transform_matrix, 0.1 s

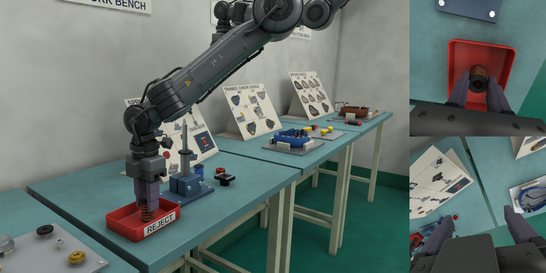R 571 -40 378, 0 0 -100, 0 -100 0, 94. L 223 512 49, 0 0 -100, -98 -20 0, 33. Base. Camera -397 822 376, 76 -60 -23, -62 -79 0
right matrix: 1.000 0.000 0.000 0.571 0.000 -1.000 0.000 -0.040 0.000 0.000 -1.000 0.378; gripper: 0.094
left matrix: 0.203 -0.979 -0.003 0.223 -0.979 -0.203 -0.001 0.512 0.000 0.003 -1.000 0.049; gripper: 0.033
base: 0.000 0.000 0.000

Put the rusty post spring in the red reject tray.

left matrix: 0.203 -0.979 -0.002 0.222 -0.979 -0.203 0.000 0.510 -0.001 0.002 -1.000 0.049; gripper: 0.044
